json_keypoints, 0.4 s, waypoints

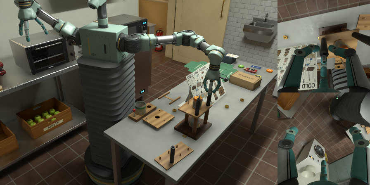R 364 -266 607, 0 0 -100, 0 100 0, 142, tips 0 -82 147, 71 41 147, -71 41 147. L 28 732 269, 1 0 -100, 100 0 1, 29, tips 0 23 147, 18 -11 147, -20 -11 146. Base. Camera 1355 809 1001, -79 -33 -51, -38 92 -1
{"right": {"points": [364.3, -266.6, 726.5, 364.3, -347.5, 606.4, 364.2, -185.4, 606.6], "thumb": [0.0, -81.8, 146.7], "index": [70.7, 40.8, 146.7], "middle": [-70.7, 40.8, 146.7]}, "left": {"points": [26.3, 731.7, 389.0, 52.1, 731.8, 269.2, 3.4, 731.7, 268.7], "thumb": [0.0, 22.9, 147.0], "index": [18.2, -10.8, 147.1], "middle": [-20.1, -11.3, 146.4]}, "base": [0.0, 0.0, 0.000]}

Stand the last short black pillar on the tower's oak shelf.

{"right": {"points": [363.9, -266.6, 726.7, 364.1, -347.4, 606.5, 364.0, -185.3, 606.8]}, "left": {"points": [28.4, 731.5, 389.1, 64.6, 731.8, 268.9, -8.9, 731.8, 269.3], "thumb": [0.0, 34.6, 146.1], "index": [30.3, -17.6, 146.3], "middle": [-30.1, -17.2, 146.4]}, "base": [0.0, 0.1, 0.000]}
